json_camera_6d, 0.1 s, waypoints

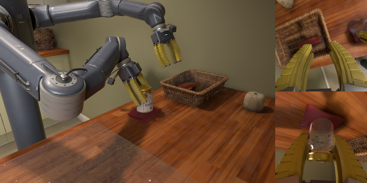R 31 30 799, 51 85 15, 35 -36 87, 65. L 159 -132 902, 35 94 6, -83 34 -45, 46. Camera 397, -1 -93 -38
{"right": {"position": [0.031, 0.030, 0.799], "rotation": [-0.789, 0.389, 0.475, 0.346, -0.358, 0.867], "gripper": 0.065}, "left": {"position": [0.159, -0.132, 0.902], "rotation": [0.445, -0.107, -0.889, -0.825, 0.336, -0.454], "gripper": 0.046}}

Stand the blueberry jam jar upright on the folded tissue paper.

{"right": {"position": [0.031, 0.036, 0.802], "rotation": [-0.787, 0.388, 0.479, 0.351, -0.358, 0.865], "gripper": 0.056}, "left": {"position": [0.159, -0.132, 0.902], "rotation": [0.445, -0.107, -0.889, -0.825, 0.336, -0.454], "gripper": 0.045}}
